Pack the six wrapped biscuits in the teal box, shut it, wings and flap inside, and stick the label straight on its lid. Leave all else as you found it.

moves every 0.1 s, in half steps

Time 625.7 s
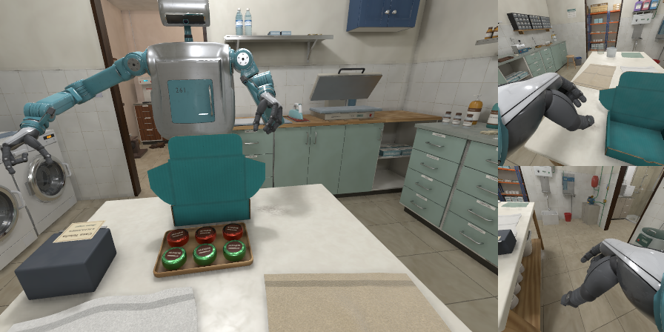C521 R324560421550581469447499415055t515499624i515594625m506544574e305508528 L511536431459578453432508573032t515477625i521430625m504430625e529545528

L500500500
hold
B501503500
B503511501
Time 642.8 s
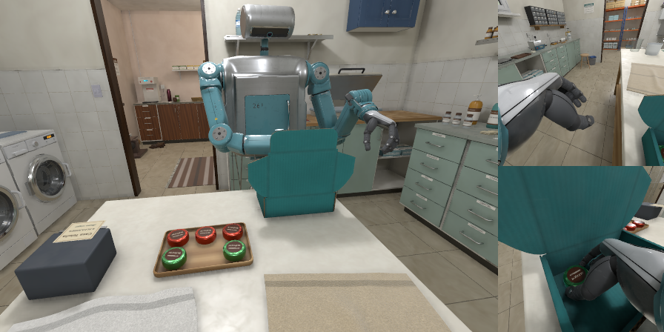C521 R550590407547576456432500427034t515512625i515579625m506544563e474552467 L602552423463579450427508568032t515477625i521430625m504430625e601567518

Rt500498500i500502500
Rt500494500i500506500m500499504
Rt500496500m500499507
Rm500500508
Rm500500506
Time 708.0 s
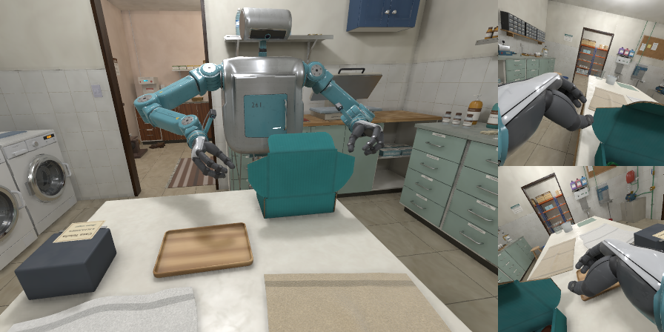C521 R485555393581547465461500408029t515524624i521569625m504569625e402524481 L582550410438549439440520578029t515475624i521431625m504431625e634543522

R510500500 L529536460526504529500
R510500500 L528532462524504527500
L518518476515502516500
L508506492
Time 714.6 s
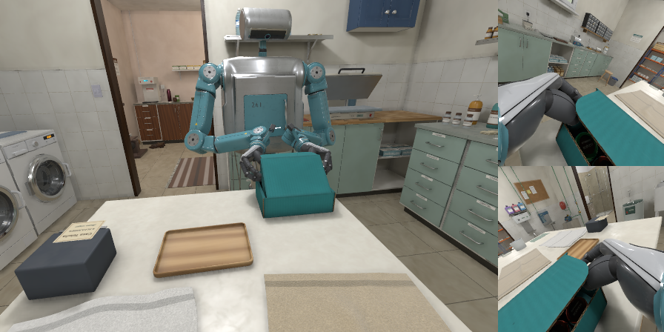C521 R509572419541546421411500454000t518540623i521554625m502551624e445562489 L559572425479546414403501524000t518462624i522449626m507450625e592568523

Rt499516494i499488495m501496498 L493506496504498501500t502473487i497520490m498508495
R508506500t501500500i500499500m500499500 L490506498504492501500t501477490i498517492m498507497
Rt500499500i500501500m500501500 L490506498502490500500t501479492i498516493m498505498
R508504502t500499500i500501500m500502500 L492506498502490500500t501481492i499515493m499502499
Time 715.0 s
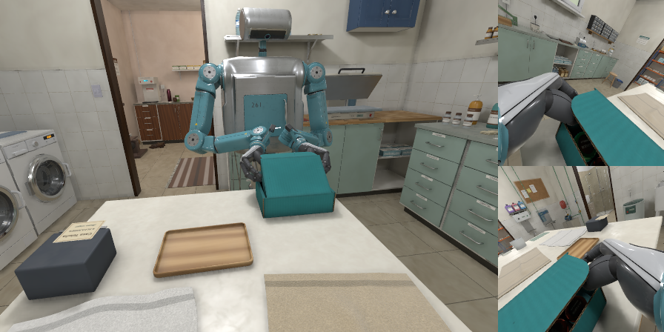C521 R510573419542547422412500453001t518538624i522556625m502552624e445562489 L558572424485546413402501517000t518462624i518449625m504451624e589568522

Rt499499500i500502500m500503500 L494504499502488500500t501483493m500500499
R505502503t499498500i500502500m500503500 L494504499502488500500t500484494m500499500
R502500517t499491500i500508499m500511500 L492502498502488500500t499485494i499512494
R498498534t498486500i500514499m500515501e496516534 L492502498502488500500t498486495i498512495m500501500
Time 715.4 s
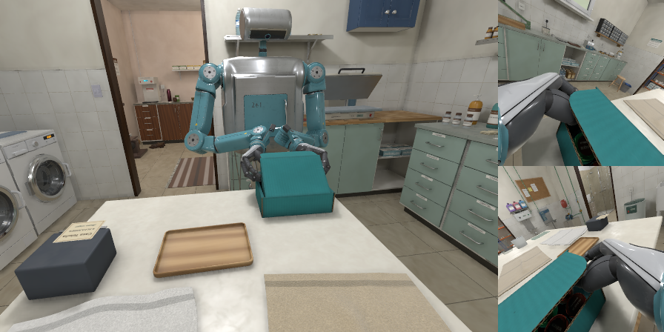C521 R510572421543547423412500452014t517533624i522564625m502560624e444562490 L558572424493547412400500508000t519462623i523449625m504448625e583569521

R493496546t498482500i499520498m501518501e493518544 Li497511496
R485494544500496498500t499481501i498524498m500517501e483516545 L496504499500498500500t497487495i497512495
R459490516506488491500t499484500i499514500m501516500e442500535
R434484485512478484500i500504501m501511500 Lt498488495i499513494
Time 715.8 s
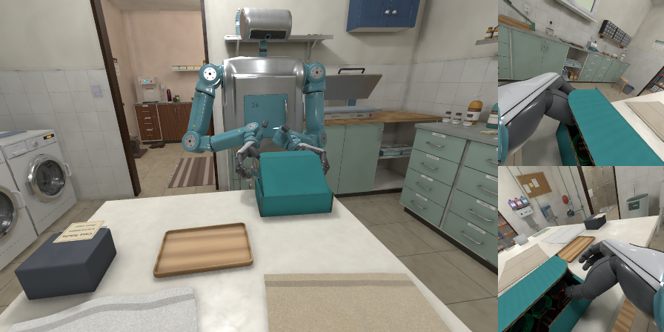C521 R504571428549548427415506447058t515512625i521587624m503582625e439565499 L558572424495546411400500505000t518462624i521449626m504448625e581569520

R428480468513472481500
R439482464514470479500 Lt497488495i499512495
R464492464514470479500
R487500460514470479500
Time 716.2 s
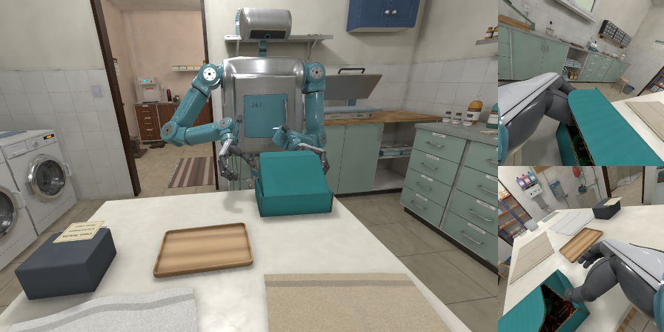C521 R495568421570545444431523432061t515509624i521585625m504585625e417554499 L558572424495546411400500505000t518462623i521449626m504448625e581569520

R500506457513470481500e455452472
R503508455515470481500
R502510457516470479500
R503510455516472479500
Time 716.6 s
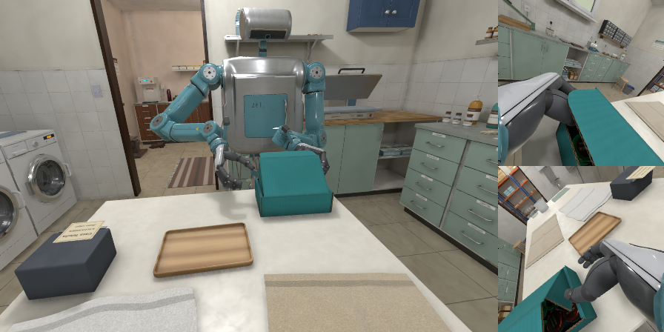C521 R496569413586538466452540422061t515509624i521585625m504585625e410545493 L558572424496546411400500505000t518462623i521449625m504448625e581569520

R505510456515470481500
R505510456513470481500
R504510460513474481500
R506510467513476483500 Lt496488496
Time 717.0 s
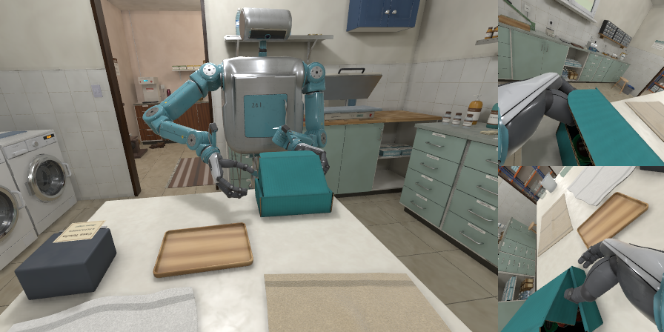C521 R498571405596526487475553419061t515509624i521585625m504585625e408536484 L558573424496546411400500505000t518462623i521449625m504448625e581569520

R504510468512478486500
R499508471509482490500
R499506471506488491500e518480469
R502506476506488491500e523508483
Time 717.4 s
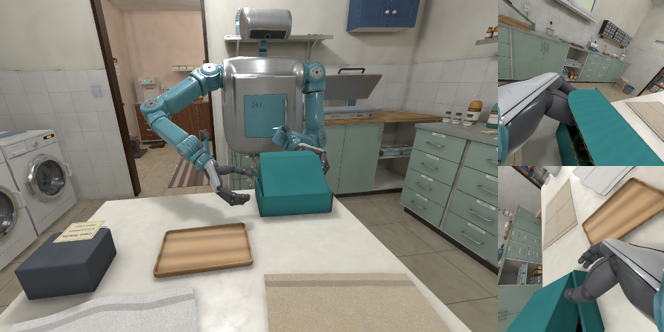C521 R498572400598519500488559420061t515509624i521585625m504585625e410528475 L558572424496546411400500505000t517462624i521449625m504448625e581569520

R507504473509484490500e536530486
R514508468512478486500e561544480
R530508470511476482500e575540473
R553508486505484487500
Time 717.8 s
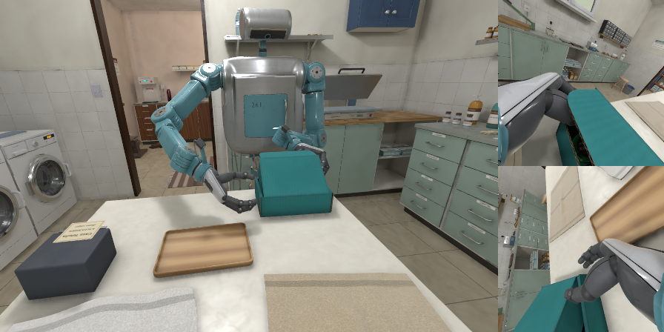C521 R503573394598508516507565424061t515509624i521585625m504585625e421535470 L558573424495546412400500505000t516462624i521449625m504448625e581569520

R568506499503492495500
R571504505
R568504507500500500500
R566504508
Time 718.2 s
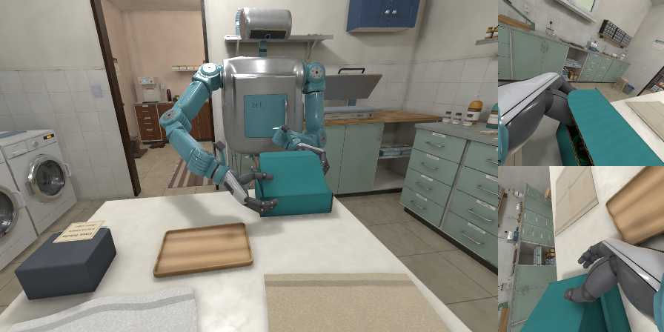C521 R517574396598507518509565425061t515509624i521585625m504585625e430537467 L558573424495546412400500505000t516462624i521449625m504448625e581569520

R556504508
R532502504
hold
hold
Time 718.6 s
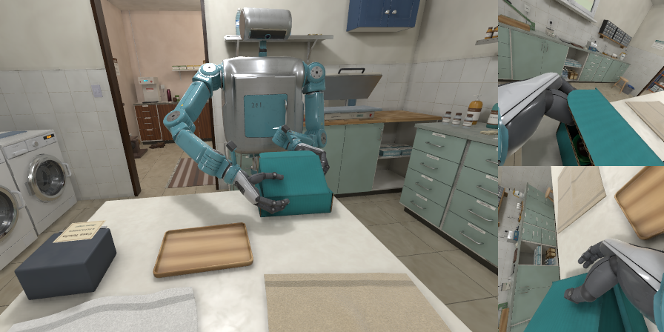C521 R523574396598507518509565425061t515509624i521585625m504585625e434538466 L558573424495546412400500505000t516462624i521449625m504448625e581569520

R493500504500502500500 L498502500t497489496i499510496
R487502509498504500500 Lt499496499i500504499m500501500
R484504513498506500500 L498502501t500501500i500499500m500499500
R486502513498506500500 Lt500501500m500499500
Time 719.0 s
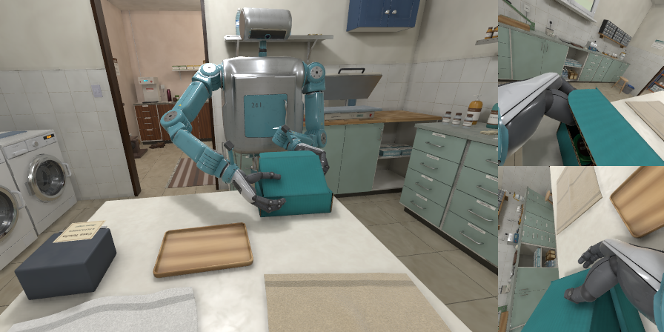C521 R521574398599507514507564424061t515509624i521585625m504585625e431538467 L557573425495547412400500505001t517464624i522447626m504447625e581569520

R492500508498504500500 L498500501t500502500i499499500m500498500
L499500506t500502500i500498500m500498500
L498498524t500504500i500496500m500496500
L498496541t500502500i500497499e512504526
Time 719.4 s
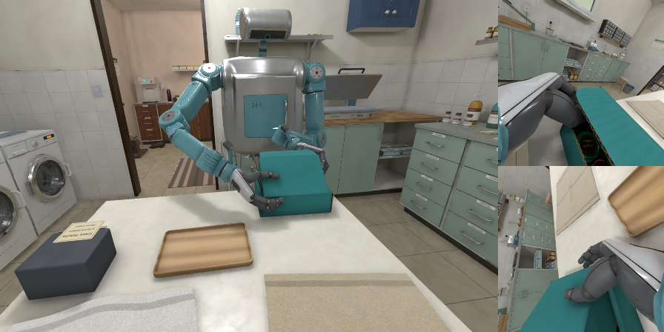C521 R520574399599507513506564423061t516509624i521585625m504585625e429538468 L557573428495547412400500506007t516466624i522444626m504444625e581569522

L500494549502504500500t500499500i500497499m500496500e521504530
L504494542502510499500t499499500i500496500m500496500
L515494524504522499500
L525490508505534497500t499501500
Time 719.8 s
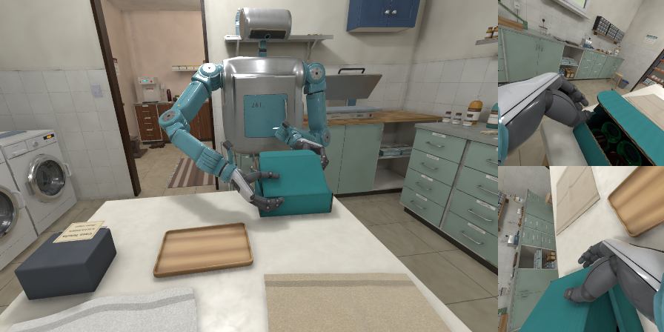C521 R520574399599507513506564423061t516509624i521585625m504585625e429538468 L558571435485549414401500517011t516466624i522440626m504440625e588570528

L531488500505540497500
L530486497505540497500
Rt498500500 L528486497507540498500e597464506
L528486497507540498500e598454502
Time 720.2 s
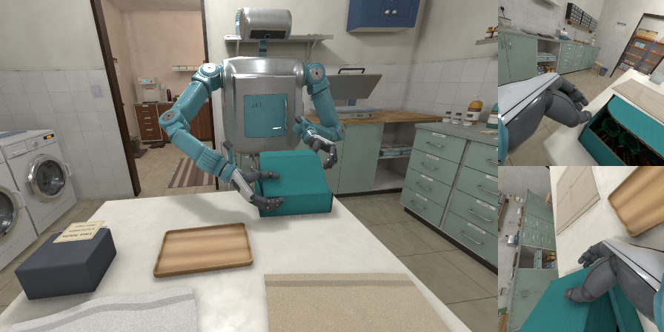C521 R520574399599507513506564423061t516509624i521585625m504585625e429538468 L564569435463553424411501545012t515467624i522440626m504440625e607564531

L530486497507540498500e598446502
L525480498507538498500e591442498
L511452507512532493500e570444476
L490422516518524486500e538456446
